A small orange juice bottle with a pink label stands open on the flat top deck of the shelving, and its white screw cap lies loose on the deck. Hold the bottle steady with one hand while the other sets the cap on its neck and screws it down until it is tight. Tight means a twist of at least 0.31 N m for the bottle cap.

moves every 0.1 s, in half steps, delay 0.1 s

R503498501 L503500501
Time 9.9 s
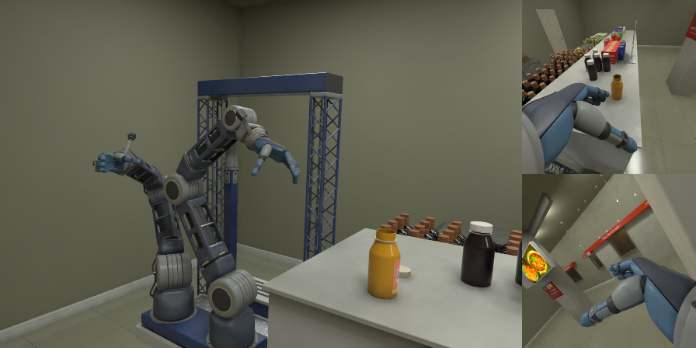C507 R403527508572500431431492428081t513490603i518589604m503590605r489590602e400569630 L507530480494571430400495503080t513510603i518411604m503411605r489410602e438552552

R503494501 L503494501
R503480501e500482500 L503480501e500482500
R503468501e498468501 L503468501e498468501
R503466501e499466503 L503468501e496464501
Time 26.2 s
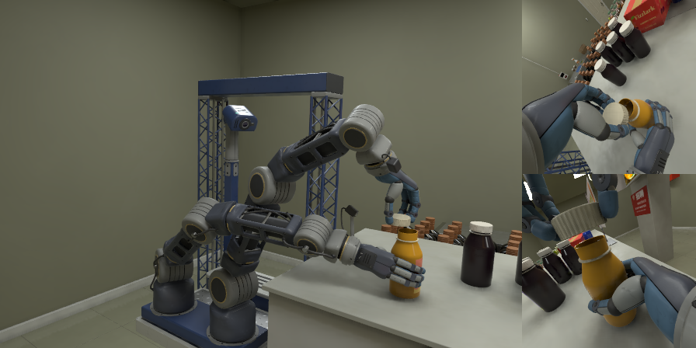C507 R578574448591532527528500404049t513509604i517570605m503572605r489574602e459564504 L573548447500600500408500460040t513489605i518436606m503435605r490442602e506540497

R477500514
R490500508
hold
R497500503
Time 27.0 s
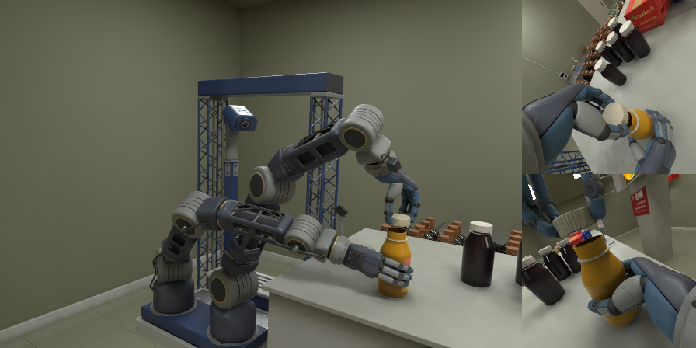C507 R575575449591532527528500404049t513509604i517570605m503572605r490574602e455562504 L573548447501600500408501460040t513489605i518436606m503435605r490442602e505539497

L487512498509500482500t502478495i499512497m500507499
L487514498507500483500t502477495i499513497m500508498
L495512504505500490500t501477495i500515497m500509498r500501500
L504508505
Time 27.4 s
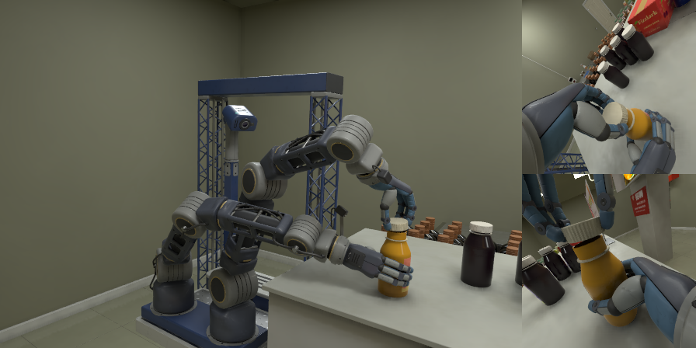C507 R575575449591532527528500404049t513509604i517570605m503572605r490574602e455562504 L571551447511599505409513461038t514487604i517437605m503436605r490442602e500537500

L509504507m501509498
L509504507496500506500
L504504505494500513500
L501506504493500515500
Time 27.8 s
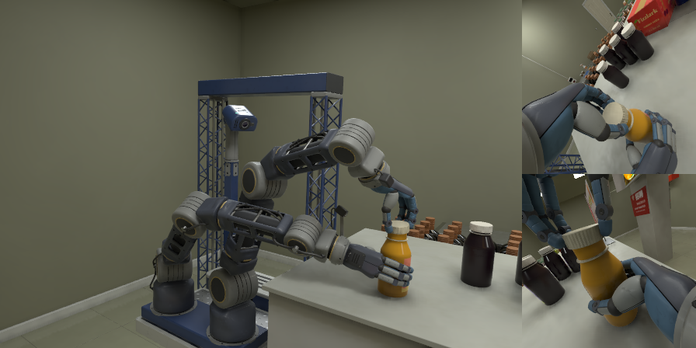C507 R575575449591532527528500404049t513509604i517570605m503572605r490574602e455562504 L573552447507600503409508460038t513487604i518437605m503436605r490442602e501537500

L501506504493500515500
L499506504
L499506504
hold
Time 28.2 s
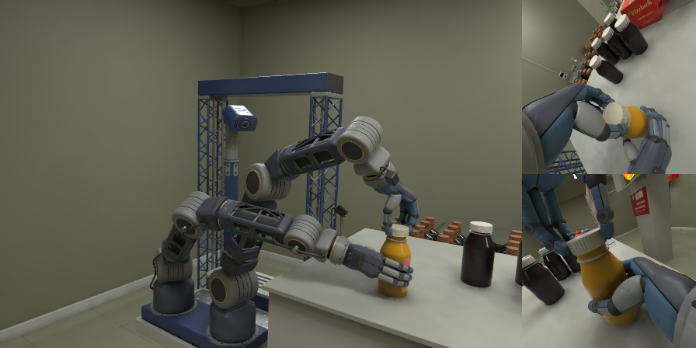C507 R575575449591532527528500404049t513509604i517570605m503572605r490574602e455562504 L573554447500600500408500460038t513487604i518438605m503436605r490442602e503538500

Lt501476495i499513497r500503499
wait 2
L499498504498514501500t501474494i499515497
L499498503498532501500
L499500503500560500500t501474493
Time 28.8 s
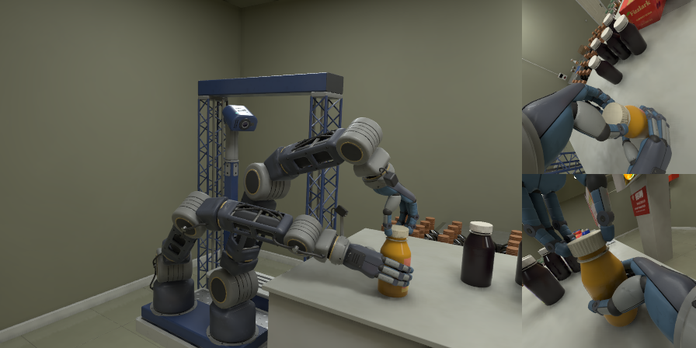C507 R575575449591532527528500404049t513509604i517570605m503572605r490574602e455562504 L573554447500600500406500467037t514487604i517437605m503436605r489443602e501536503

L499500503500584500500
L497500503500596500500
L497500503500598500500
L497500503500598500500
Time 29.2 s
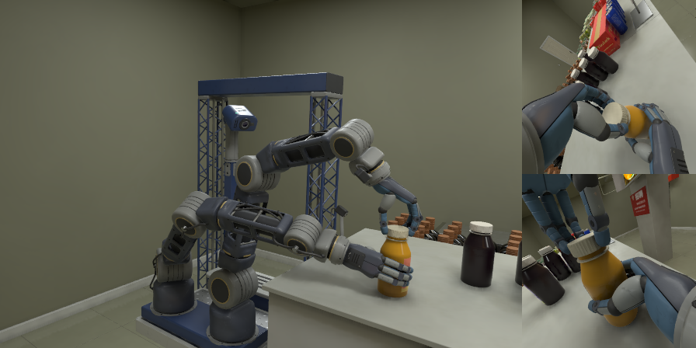C507 R575575449591532527528500404049t513509604i517570605m503572605r490574602e455562504 L572554447500600500404500528037t514487604i517437605m503436605r489443602e495533514

R501498504 L497500503500596500500
L498500505500596500500
L498500505500598500500t499474494i500516496m501509498
L499500504500600500500
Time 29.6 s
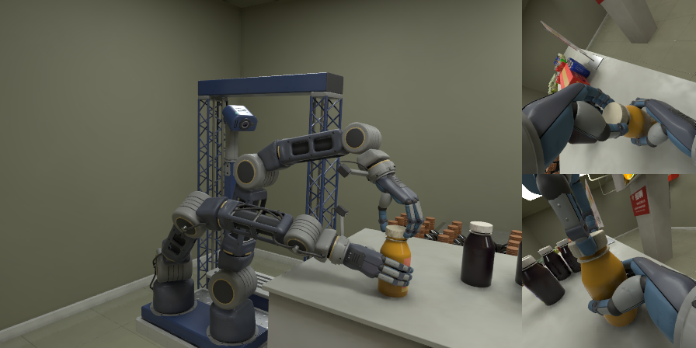C507 R575575449591532527528500404049t513509604i517570605m503572605r490574602e455562504 L572554447500600500445500584037t514487604i517437605m503436605r489443602e499533516

L497500503500600500500
L497500503501600502500
L498500505501598502500
L500500506498586501500
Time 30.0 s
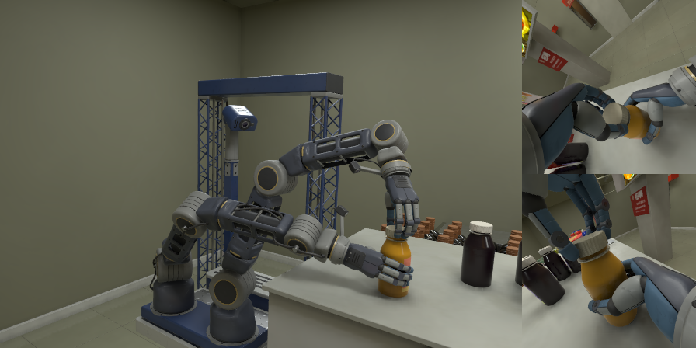C507 R575575449591532527528500404049t513509604i517570605m503572605r490574602e455562504 L571554448500600500515500599037t513487604i518438605m504436606r489444602e518541510

L500500506498568501500
L498500505500540500500
hold
hold
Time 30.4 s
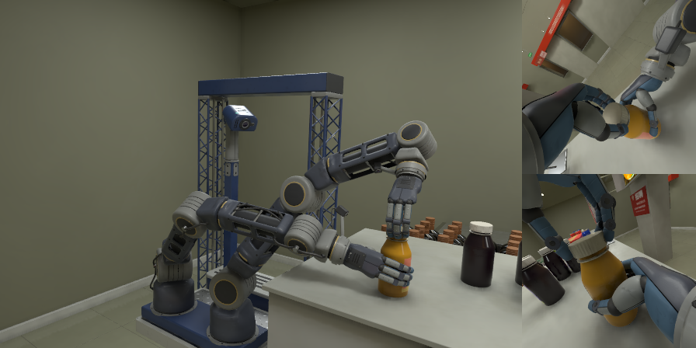C507 R575575449591532527528500404049t513509604i517570605m503572605r490574602e455562504 L571554448500600499554501584037t513487605i518438605m504436606r489444602e528547505

hold
L499498504501502502500t500478495i499512497m500507498
L499496504500500500500t500492499i499505499m500503499r500501500
L499496503500486500500t500501500i500499500m500499500r500499500
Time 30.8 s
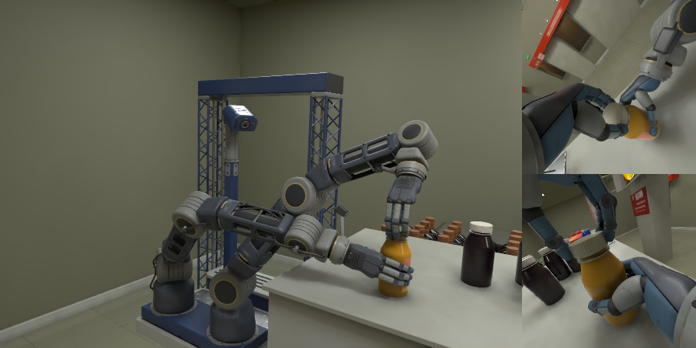C507 R575575449591532527528500404049t513509604i517570605m503572605r490574602e455562504 L571554448499600500554500584038t513487604i518438605m503436606r489444602e529548505

L497496503500466500500t500503500i500497500m500497500r500497500
L497496503500434500500t500504500i500495500m500495500r500495500
L498498501500408500500t501505500i500491500m500492500r500487500
L498498501500396500500i500494500m500495500
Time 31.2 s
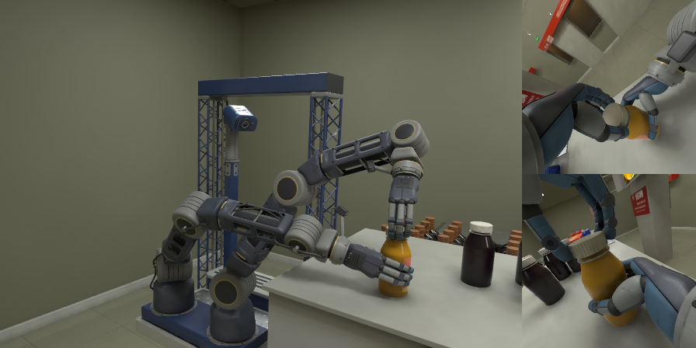C507 R575575449591532527528500404049t513509604i517570605m503572605r490574602e455562504 L571554448499600500521500598046t512492605i518434605m503432606r489439602e514538512

R499498503 L501498502499394498500t500501500r500491500
L503496501499396498500t500499500
L503496501500400500500m500501500
L502498499500402500500
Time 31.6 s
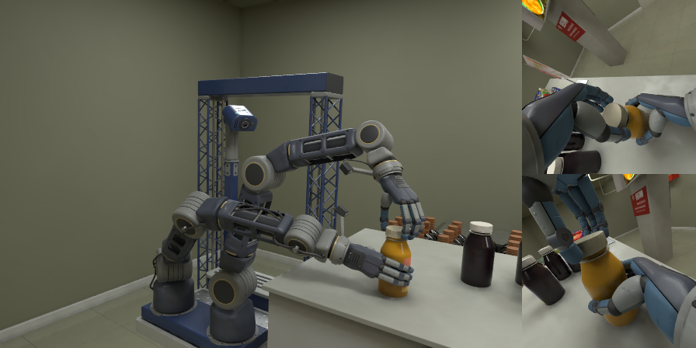C507 R575575449591532527528500404049t513509604i517569605m503572605r490574602e455562504 L571554447499600500447500585052t513494605i518429605m503428606r489429602e497533515

L502498499499404498500
L503496501499402498500
L503496503500400500500
L506498504500406500500
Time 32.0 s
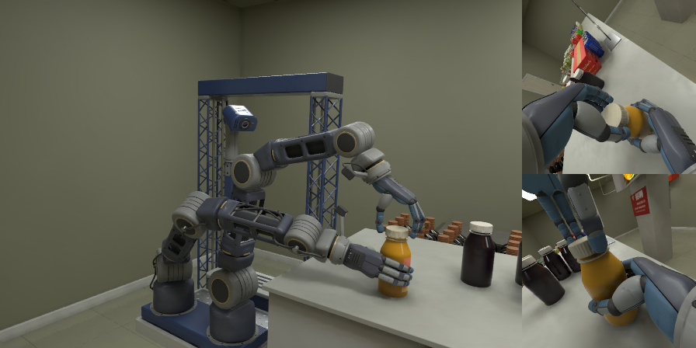C507 R575575449591532527528500404049t513509604i517569605m503572605r490574602e455562504 L572554447500600500404500528051t513493605i518429605m503429606r489428602e495533511

L504498505499416498500
L501498504499442498500
L501498504500474500500
hold
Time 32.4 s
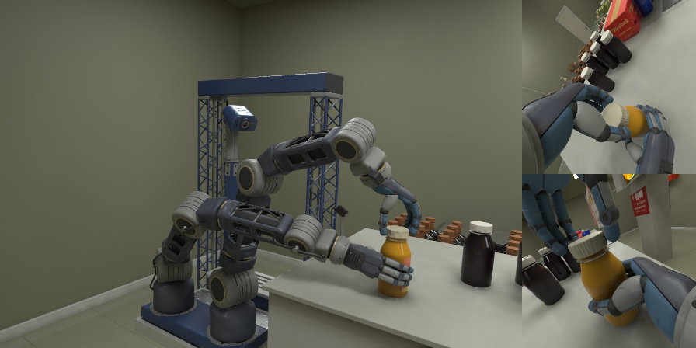C507 R575575449591532527528500404049t513509604i517569605m503572605r490574602e455562504 L572554447500600500403500476051t513493605i518429605m503429606r489428602e499536503

L499498504
Lt500499500i499501500m500502500r500501500
L499500504500498500500t500495500i499505500m500505500r500505500
L501498504500492500500m500505500
L501498504500488500500t500495500i500505500m500506500r500505500
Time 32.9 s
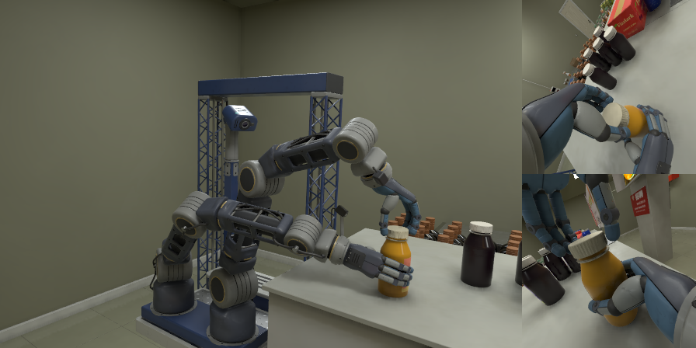C507 R575575449591532527528500404049t513509604i517570605m503572605r490574602e455562504 L572554447500600500403500474044t513490605i517433605m503433606r489432602e499536502

L501498504500486500500t499496500i500505500m500506500r500505500
L499498504500490500500t500501500i500505500m500501499r500505500
L499498504500494500500i500505500m500500499r500505500
L499498504500496500500t501493500i500503500m500504499r500505500
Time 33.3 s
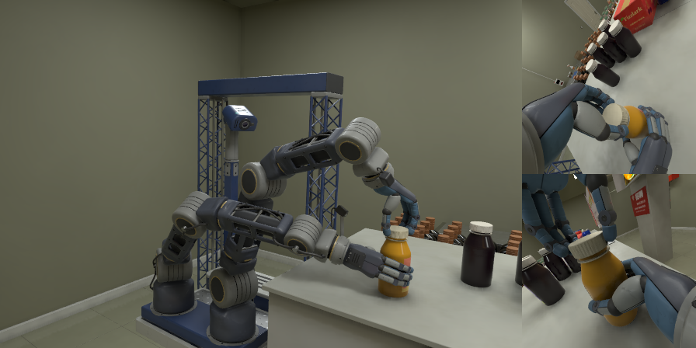C507 R575575449591532527528500404049t513509604i517569605m503572605r490574602e455562504 L573554447500600500406500467042t512490605i517437605m504434606r489437602e500537500

Lt501479496i500508498m500508498
L499500504498506501500t502469492i500514496m500510498
L499502504498520501500t502473493
L499500504500548500500t501480496i499511498m500509498r501503499
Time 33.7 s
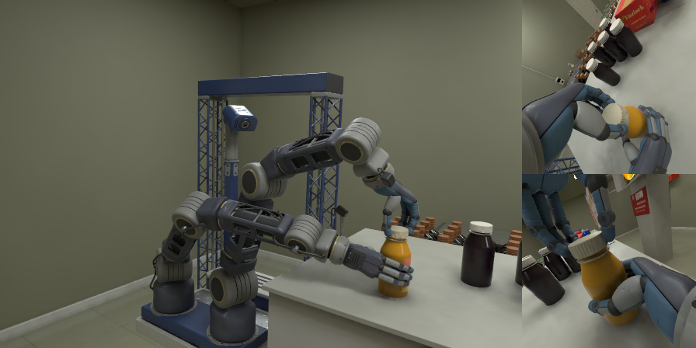C507 R575575449591532527528500404049t513509604i517569605m503572605r490574602e455562504 L573554447500600500405500469037t513486604i518438605m503435605r489441602e499536502

L497500503500576500500t500479495i499512497r501504499
L497500503500592500500t500475494i499514497m501510498
L497500503500598500500t500472492i499516496m501511497
L497500503500598500500t500471491
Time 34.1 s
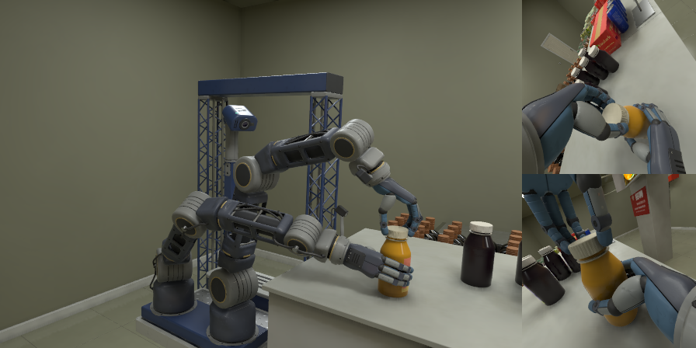C507 R575575449591532527528500404049t513509604i517569605m503572605r490574602e455562504 L572554447500600500403500525037t514486604i518438605m503435605r490442602e494533513

L497500503498594501500
L498500505498594501500m501511497
L498500505500598500500
L498500507500592500500e554514496
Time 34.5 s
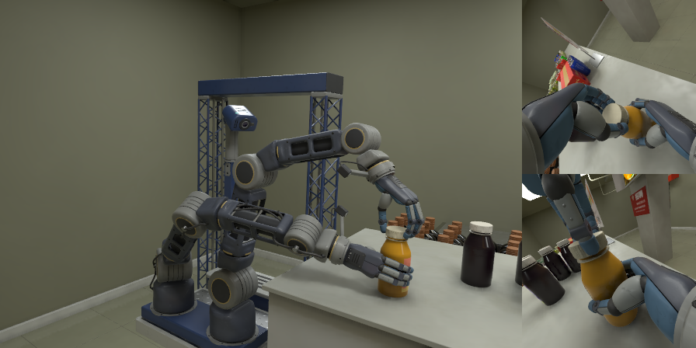C507 R575575449591532527528500404049t513509604i517570605m503572605r490574602e455562504 L571554447499600500443500582036t514486604i517438605m503436605r490442602e498533514

L498500507500580500500
L500500506498566501500t499471492
L499500504500550500500
L499500504500540500500
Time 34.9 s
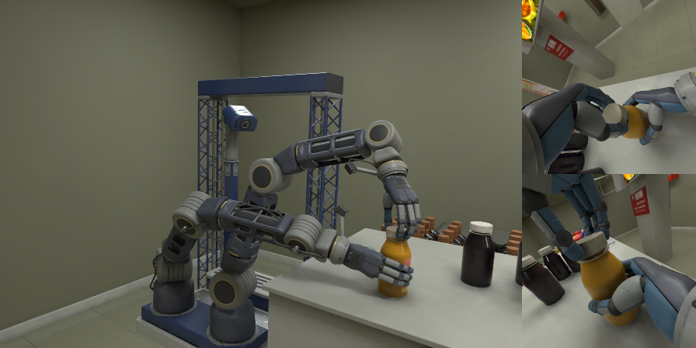C507 R575575449591532527528500404049t513509604i517570605m503572605r490574602e455562504 L571554447500600500494500600037t515486604i517438605m503436605r490442602e509537513

L498500505500536500500t497471491r500503499
L499500504500536500500
L499500504500536500500t494471491i500516496
L499500504500536500500
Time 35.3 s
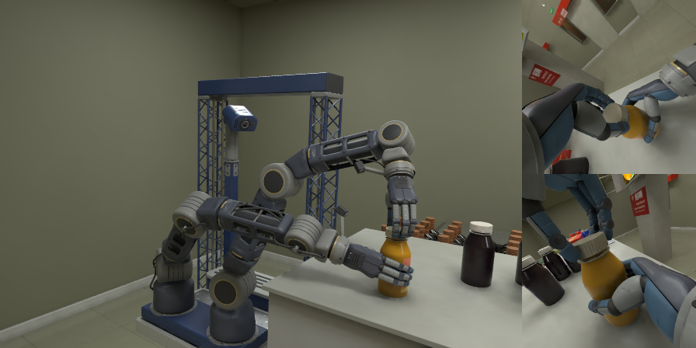C507 R575575449591532526528500404049t513509604i517569605m503572605r490574602e455562505 L571555448500600500520500598036t517486604i517438605m503436605r489443601e516540510

L499500504500536500500
L499500504501530502500t492471491r501502500
Rt500530493i501483498m500490499
L499500504500506500500t490472491i500517496m502511497r501501500
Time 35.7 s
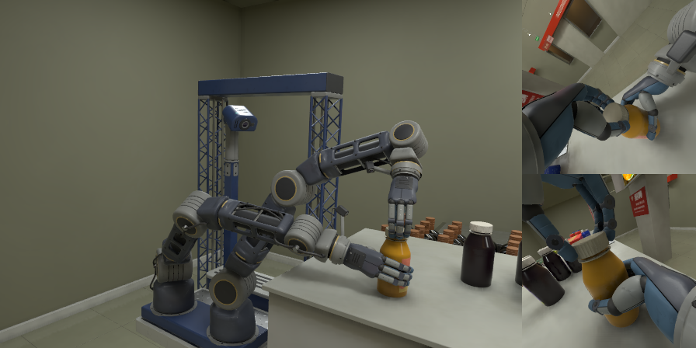C507 R575575449591532526527500404047t513510604i517569605m503571605r490574602e455562505 L571555448500600500541500591036t518486604i517437605m503436605r489444602e523544507

hold
Lt488471491r501500500
Rr500494499 L501500504500506500500
L501500504500518500500
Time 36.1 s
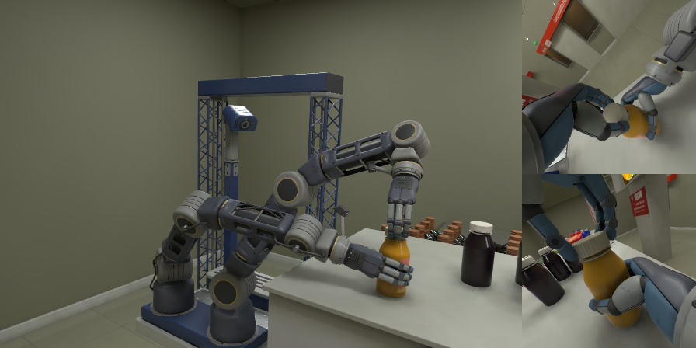C507 R575575449591532526527500404045t513511604i518568605m503570605r490573602e455562505 L571554448500600500542500591036t517486604i517437605m504436605r490443602e523544507

L501502504500526500500t488471491r500503499
L502502506500528500500
L500502506500522500500
hold
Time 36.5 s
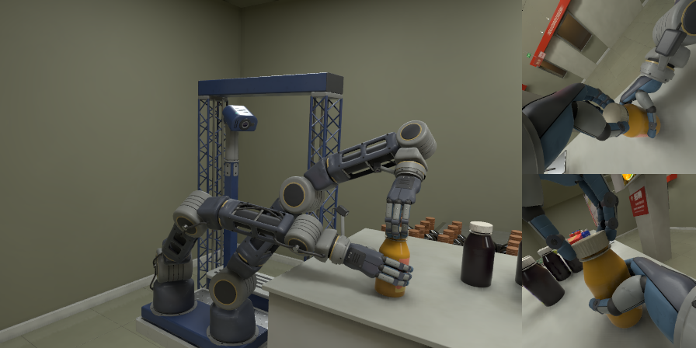C507 R575575449591532526527500404044t514512604i518567605m503569605r490572601e456562505 L571554448500600500556501583036t517486604i517437605m504436605r489443602e529548504

Lt487471491i501517496r501502500
L501502504
Rt498527494r500494500 Lt486471490
hold
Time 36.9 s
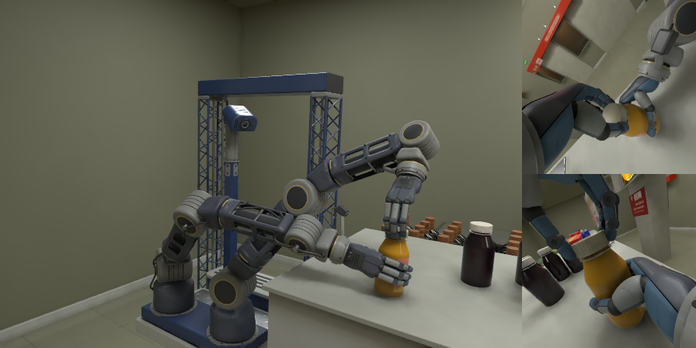C507 R575575449591532525527500404042t514513604i518567604m503568605r490572601e455562505 L571554448500600499557501582036t515486605i518438605m504435605r489442602e529549504

Rt499514498i500493500m500497500r500497500 L501502504502498499500t495485497i500508499m501506499r500501500
R497500503t500499500i500500501m500501500r500501500 L501500504502486499500t501500500i499500500m500501500r500501500
Rt500498500i500502500m500502500r500503500 L501496504502484499500t501502500i499498500m500498500r500498500
R497498503t500497500i500503500m500504500r500505500 L499490504t500504500i500496500m500496500r500496500
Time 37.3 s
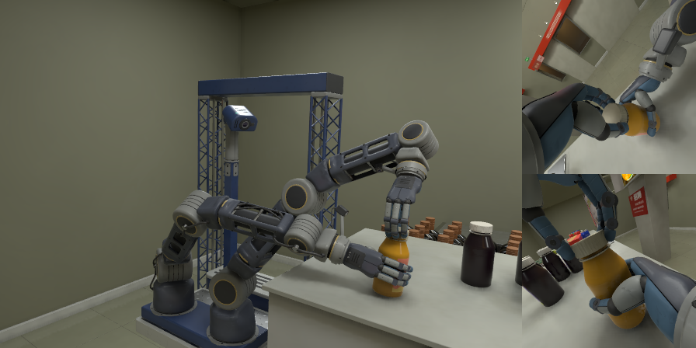C507 R574575449591532526527500404046t514510604i519569605m503569605r489572602e455562505 L571554448500600500552501586039t516488605i518437605m504435605r489442603e527547505

R496498501t499491500i500509500m500510500r500510500 L499480504499498498500t499510499i500489500m500490500r500488500
R496498501t499478498i499519499m500519500r500515500 L499470504497500497500t498522499i500476499m500479500r501478500
R487494500t499478497i499517499 L496462506495500493500t498517500i499482500m500484500r501483500
R471486497t499487498i499508500r500507500 L493456509493500492500t498509499m500491499r500485499
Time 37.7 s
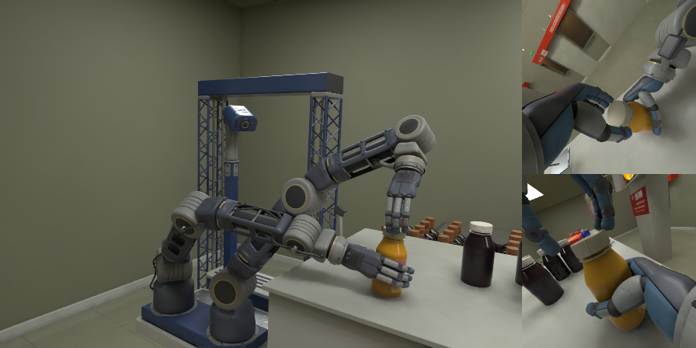C507 R574575449591533527528500404076t513495604i518584605m503583606r489585602e453562504 L571550448501600499550501586072t514503605i518418606m504419606r489425603e529549503

R450478490t500497500i500503500r500503500 L486452513490500489500t499501500i499500500r500492499
R431472484t500502501e437490488 L481456519490500489500i500501500
R421470479t500503501e430492487 L476460523492500488500
R423472480 L476470523492500490500t500499500
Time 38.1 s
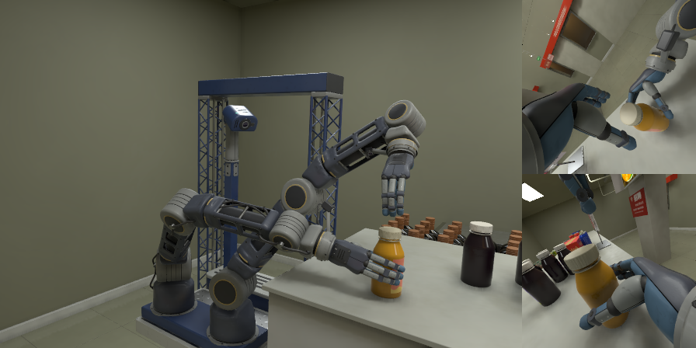C507 R562570445591532527528500404081t513488603i518589604m503589605r489590602e441560502 L568540451509599492550502586080t513507604i517415605m504415605r489414602e525546506

R438476486 L480478522493500492500
R454480491i500499500 L485486518494500496500
R471488495 L491490512497500497500
R487494500
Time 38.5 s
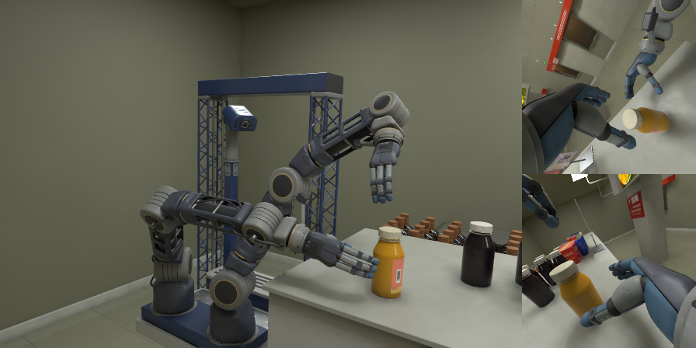C507 R549566442591532527528500404081t513490603i518589604m503589605r489590602e433558502 L564536454514598488550504586079t513506604i517414605m504415605r490414602e518541511

L499498504
hold
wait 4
L500498506
hold
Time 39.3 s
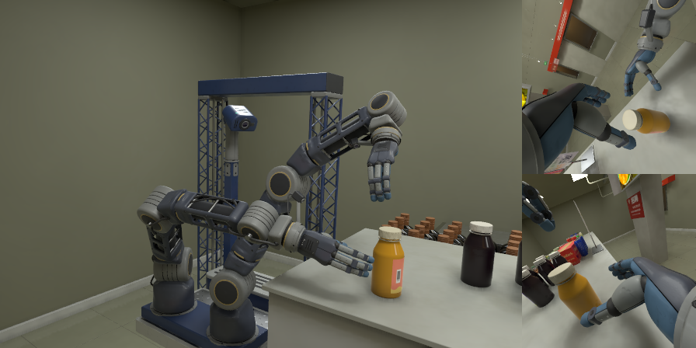C507 R549566442591532527528500404081t513490603i518589604m503589605r489590602e433558502 L564536454515598487550503586079t513506604i517414605m504415605r490414602e518540511

hold
hold
hold
hold
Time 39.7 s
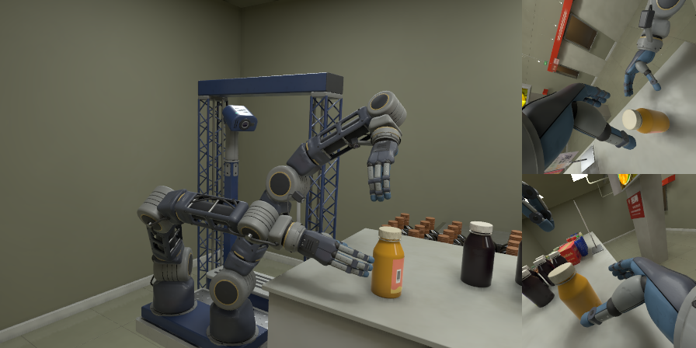C507 R549566442591532527528500404081t513490603i518589604m503589605r489590602e433558502 L564536454515598487550503586079t513506604i517414605m504415605r490414602e518540511

hold
hold
hold
hold
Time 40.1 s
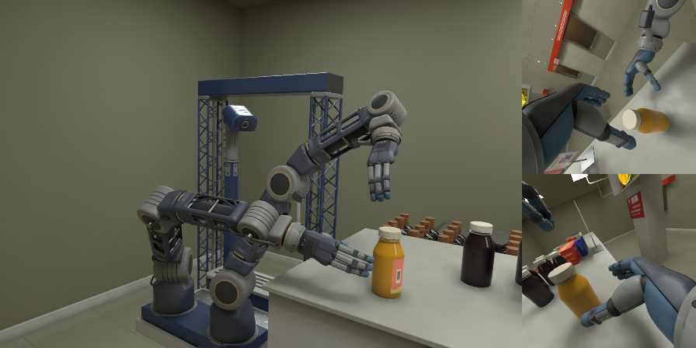C507 R549566442591532527528500404081t513490603i518589604m503589605r489590602e433558502 L564536454515598487550503586079t513506604i517414605m504415605r490414602e518540511

hold
hold
hold
hold
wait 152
done
